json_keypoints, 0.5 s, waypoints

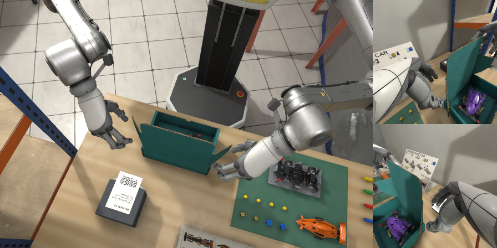R 687 -199 1065, -17 43 -89, 93 37 1, 53, tips 13 16 134, 26 85 136, 7 85 135, -11 43 72. L 688 96 1066, -16 -44 -89, -93 37 -1, 53, tips 13 -16 134, 25 -86 135, 7 -85 135, -11 -44 71. Base. Camera 940 4 1747, -42 -6 -90, -27 96 7
{"right": {"points": [706.7, -250.5, 1171.6, 652.8, -212.3, 1064.9, 720.8, -184.8, 1065.6], "thumb": [12.8, 15.8, 134.4], "index": [25.6, 85.4, 135.6], "middle": [6.7, 85.4, 135.5], "ring": [-10.8, 43.4, 71.5]}, "left": {"points": [707.1, 148.2, 1171.9, 653.6, 109.7, 1065.1, 721.8, 82.3, 1066.1], "thumb": [12.9, -15.8, 133.9], "index": [25.3, -85.7, 135.3], "middle": [7.0, -85.4, 135.3], "ring": [-10.8, -43.6, 71.4]}, "base": [0.0, 0.0, 0.000]}

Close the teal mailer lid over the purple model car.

{"right": {"points": [706.2, -243.7, 1140.7, 652.4, -205.5, 1033.9, 721.0, -178.1, 1034.7], "thumb": [13.3, 15.8, 134.5], "index": [25.6, 85.2, 135.6], "ring": [-10.8, 43.4, 71.9]}, "left": {"points": [706.3, 140.8, 1141.4, 653.3, 102.2, 1034.4, 721.7, 75.0, 1035.6], "thumb": [13.2, -15.1, 134.2], "index": [25.4, -86.0, 135.4], "middle": [7.0, -86.0, 135.1], "ring": [-10.9, -43.6, 71.5]}, "base": [-0.7, 0.3, 0.000]}
